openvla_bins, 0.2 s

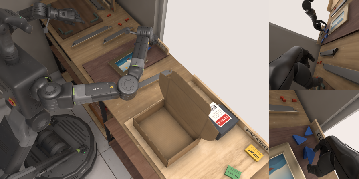R 72 -241 1479, 1 61 79, 33 -75 57, 24, tips 15 19 124, 15 73 125, 6 44 66, -10 41 59, -22 40 54. L -327 -385 1488, 40 10 91, -92 2 40, 34, tips 15 -13 124, 15 -81 125, 6 -43 75, -10 -40 66, -22 -39 59. Base. Camera 1158, 0 -55 -83

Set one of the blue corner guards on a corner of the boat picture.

122 126 130 126 114 108 24 128 128 128 128 128 128 128 128 128 128 128 128 128 128 128 128 128 128 128 128 128 91 128 128 128 128 128 128 128 128 128 128 128 128 128 128 128 128 128 128
